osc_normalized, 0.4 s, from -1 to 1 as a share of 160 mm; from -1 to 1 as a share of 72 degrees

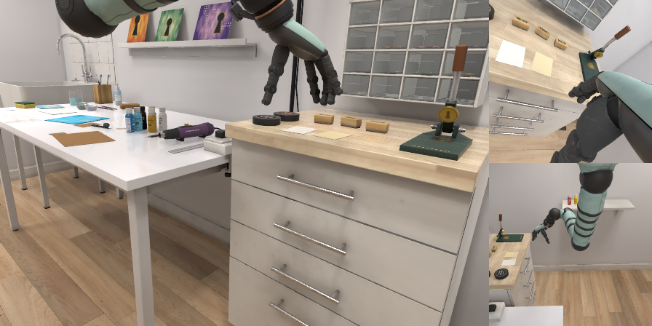R 423 -228 246, 0 0 -100, 100 0 0, 96, tips 15 -12 123, 26 105 124, 5 106 125, -16 106 122, -40 102 103. Base. Camera 86 -742 301, 40 87 -29, 91 -41 3

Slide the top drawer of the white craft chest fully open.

[0.002, 0.001, -0.050, 0.056, 0.009, -0.070, -1.00, 0.000, 0.025, 0.006, 0.000, -0.025, 0.006, 0.000, -0.031, 0.000, 0.000, -0.025, 0.000, 0.006, -0.019, 0.012, -0.001, -0.002, 0.000]
